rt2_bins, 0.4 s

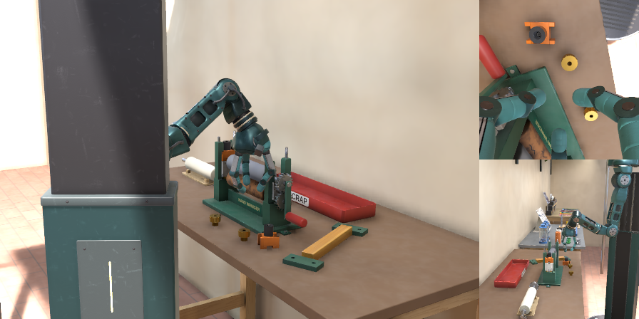R 287 -276 144, 7 0 -100, 34 94 2, 44, tips 0 -25 152, 22 13 152, -35 20 153. Base. Camera -1206 -201 574, 97 -3 -24, -3 -100 1

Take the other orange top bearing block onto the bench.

0 189 148 164 127 127 135 180 128 128 128 128 128 128 128 128 128 128 128 128
